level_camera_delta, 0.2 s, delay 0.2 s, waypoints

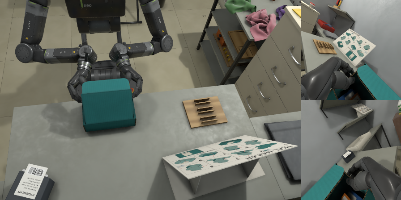R -209 882 517, 47 30 -83, -86 -7 -51, 0, tips 15 39 124, 22 55 126, 5 53 127, -12 49 121, -27 49 109. L -9 881 551, -16 31 -94, -98 7 19, 0, tips 15 -43 124, 22 -59 126, 4 -56 126, -12 -50 120, -28 -51 109. Base. Camera 1800, 8 86 51, 100 -9 0

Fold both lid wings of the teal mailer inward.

R500507503500499500500t502516494i498490496m500491495r500500500l500501500 L498508503500502500500t500487495i498515495m500505498r500499500 B500501500
